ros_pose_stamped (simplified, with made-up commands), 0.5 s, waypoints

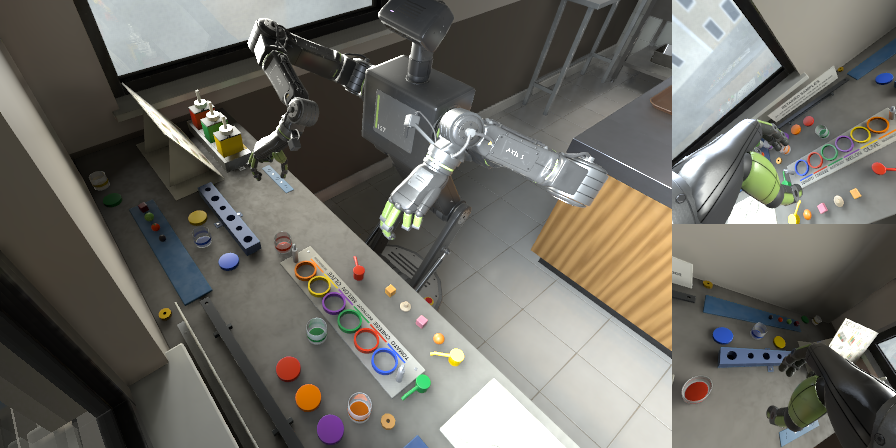R 463 -128 203, -1 -1 -100, 78 -63 -1, 53, tips 15 13 124, 24 81 125, 6 81 126, -10 40 66, -22 39 59. L 422 331 346, 1 1 -100, -100 0 -1, 59, tips 15 -10 124, 24 -84 126, 7 -84 125, -10 -40 66, -21 -39 59. Base. Camera 903 685 962, -44 -52 -73, -77 64 1
right_pose: {position: {x: 0.4633, y: -0.1280, z: 0.2030}, orientation: {x: -0.902, y: -0.432, z: 0.007, w: 0.000}}
right_gripper: {position: 0.0530}
right_thumb: {thumb_x: 0.0149, thumb_y: 0.0129, thumb_z: 0.1242}
right_index: {index_x: 0.0239, index_y: 0.0807, index_z: 0.1254}
right_middle: {middle_x: 0.0064, middle_y: 0.0811, middle_z: 0.1256}
right_ring: {ring_x: -0.0098, ring_y: 0.0400, ring_z: 0.0665}
right_little: {little_x: -0.0215, little_y: 0.0393, little_z: 0.0593}
left_pose: {position: {x: 0.4222, y: 0.3312, z: 0.3464}, orientation: {x: -0.706, y: 0.708, z: 0.000, w: 0.004}}
left_gripper: {position: 0.0593}
left_thumb: {thumb_x: 0.0150, thumb_y: -0.0098, thumb_z: 0.1243}
left_index: {index_x: 0.0242, index_y: -0.0842, index_z: 0.1255}
left_middle: {middle_x: 0.0066, middle_y: -0.0839, middle_z: 0.1254}
left_ring: {ring_x: -0.0098, ring_y: -0.0401, ring_z: 0.0660}
left_little: {little_x: -0.0211, little_y: -0.0394, little_z: 0.0595}
base: {forward: 0.0000, left: 0.0000, turn_left: 0.000}

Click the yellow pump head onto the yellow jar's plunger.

right_pose: {position: {x: 0.4634, y: -0.1259, z: 0.2033}, orientation: {x: -0.902, y: -0.432, z: 0.007, w: 0.000}}
right_gripper: {position: 0.0528}
right_thumb: {thumb_x: 0.0150, thumb_y: 0.0127, thumb_z: 0.1242}
right_index: {index_x: 0.0238, index_y: 0.0808, index_z: 0.1253}
right_middle: {middle_x: 0.0064, middle_y: 0.0803, middle_z: 0.1256}
right_ring: {ring_x: -0.0098, ring_y: 0.0400, ring_z: 0.0666}
right_little: {little_x: -0.0212, little_y: 0.0393, little_z: 0.0587}
left_pose: {position: {x: 0.4223, y: 0.3336, z: 0.3458}, orientation: {x: -0.706, y: 0.708, z: 0.000, w: 0.004}}
left_gripper: {position: 0.0589}
left_thumb: {thumb_x: 0.0149, thumb_y: -0.0101, thumb_z: 0.1243}
left_index: {index_x: 0.0242, index_y: -0.0850, index_z: 0.1255}
left_middle: {middle_x: 0.0067, middle_y: -0.0837, middle_z: 0.1254}
left_little: {little_x: -0.0217, little_y: -0.0395, little_z: 0.0590}
base: {forward: 0.0051, left: 0.1302, turn_left: 0.117}
